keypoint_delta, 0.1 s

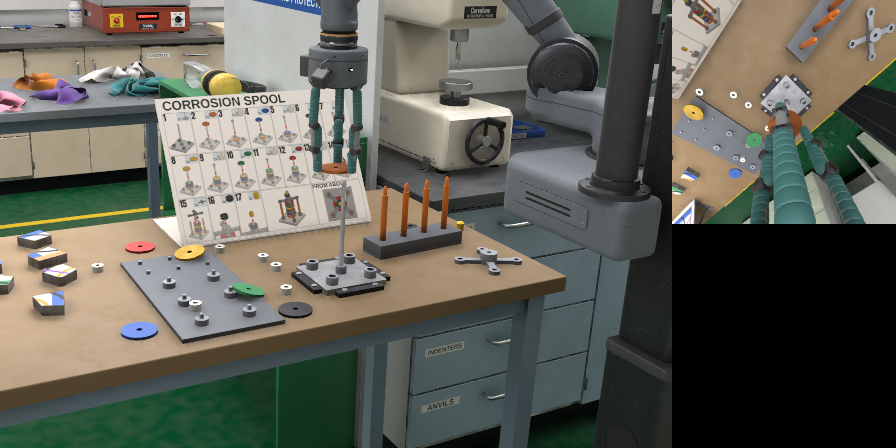R 12 393 1489, 1 100 -1, 91 0 41, 52. Camera 1401, 1 32 95, 100 -3 0

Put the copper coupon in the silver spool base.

R504500492505500502495500498
